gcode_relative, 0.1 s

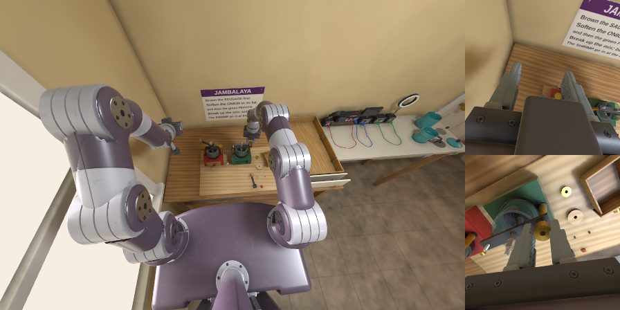R 573 -175 1056, -1 0 -100, -25 -97 1, 24. L 536 216 1297, 82 5 -57, 6 -100 0, 60. Base. Camera 12 -7 1840, 52 -5 -85, -10 -100 0

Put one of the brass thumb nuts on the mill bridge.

T1 G91 G1 X0.2 Y0.2 Z-2.2 A0.0 B0.0 C0.0 S9.7
